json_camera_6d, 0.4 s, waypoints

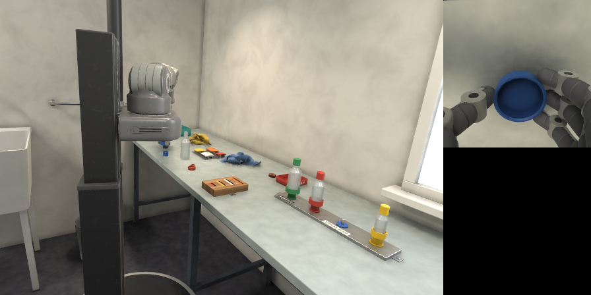R -362 -38 1777, -9 96 28, -43 -29 86, 60, tips 0 -39 176, 30 33 177, 0 44 179, -30 33 177. Base. Camera 482, 7 -97 -25
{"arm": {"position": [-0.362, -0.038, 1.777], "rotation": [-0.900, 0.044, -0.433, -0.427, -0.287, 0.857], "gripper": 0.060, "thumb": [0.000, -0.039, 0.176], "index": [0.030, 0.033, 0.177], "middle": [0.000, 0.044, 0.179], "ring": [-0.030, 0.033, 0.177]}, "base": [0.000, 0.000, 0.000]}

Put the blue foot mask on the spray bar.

{"arm": {"position": [-0.350, -0.113, 1.746], "rotation": [-0.910, 0.039, -0.413, -0.405, -0.290, 0.867], "gripper": 0.045, "thumb": [0.000, -0.034, 0.175], "index": [0.030, 0.034, 0.177], "middle": [0.000, 0.034, 0.177], "ring": [-0.030, 0.034, 0.177]}, "base": [0.000, 0.000, 0.000]}
